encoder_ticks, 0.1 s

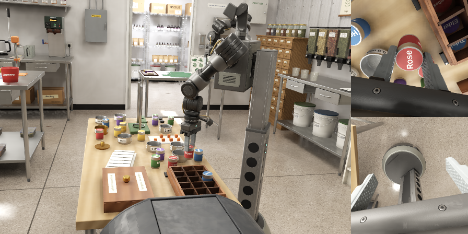R joints 163 56 -143 144 -70 30 -166, 319 -379 383, 0 0 -100, -48 -88 0, 110. L joints 60 116 -110 127 -44 -15 84, 104 572 107, 0 0 -100, 15 99 0, 41. Torso joints 816. Base. Camera -357 1881 625, 37 -89 -26, -92 -40 6
3897,2687,420,3683,1246,2394,157,110,2733,3364,800,3496,1552,1876,3002,41,816,0,0,2048

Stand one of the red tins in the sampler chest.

3896,2684,421,3684,1249,2395,160,110,2719,3425,874,3462,1504,1963,2954,33,816,0,0,2048
